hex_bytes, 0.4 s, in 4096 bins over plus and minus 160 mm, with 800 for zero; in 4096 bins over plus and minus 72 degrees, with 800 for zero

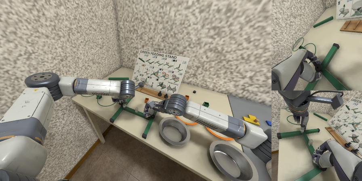R 63 468 349, -33 94 -8, -26 -1 96, 0, tips 15 41 124, 24 50 125, 6 48 123, -10 41 61, -21 40 55. L -91 463 435, -1 100 0, 61 0 -79, 25, tips 14 -23 124, 24 -62 125, 6 -63 125, -10 -40 66, -22 -39 59. Base. Head 14 39. Camera 1356, 0 62 78, 100 0 0

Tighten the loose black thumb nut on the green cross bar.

800800800800800800FFF80080080080080080080080080080080080080080080080A801806802802B69C9A8057E78007FB801806800836801800800800800800800800800800800800
